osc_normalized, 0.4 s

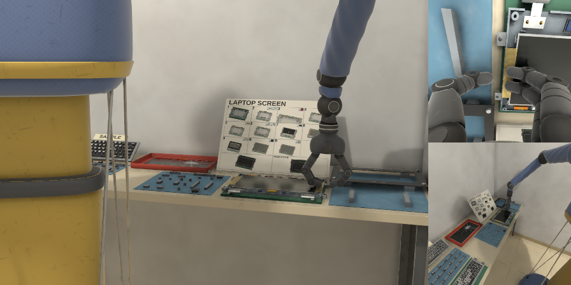R 418 -820 10, 0 1 -100, 40 92 1, 22, tips 0 -23 159, 15 21 159, -15 21 159. Base. Camera -1107 -268 442, 98 -12 -18, -12 -99 0

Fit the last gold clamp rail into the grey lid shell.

[0.005, -0.038, 0.053, -0.003, 0.006, 0.071, 0.34, 0.000, -0.075, -0.001, 0.000, 0.108, 0.000, 0.000, 0.101, 0.000, 0.000, 0.000, 0.000]
